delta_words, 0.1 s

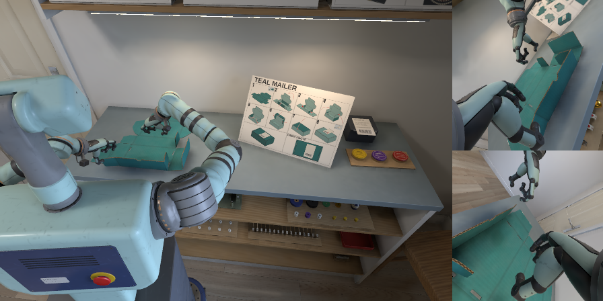R -301 705 803, 3 99 16, -99 0 16, 30, tips 13 10 91, 13 69 91, 5 37 62. L -468 718 693, 9 98 15, -48 17 -86, 30, tips 13 -10 91, 13 -69 92, 5 -37 62. Base. Camera 820, -1 71 71, 100 1 0

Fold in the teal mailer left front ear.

R left 1 away 2 ccw 2 open 1t500500500i501501500m500500500 L right 0 tipaway 0 close 1t500500500i500500500m500500500 B500500500
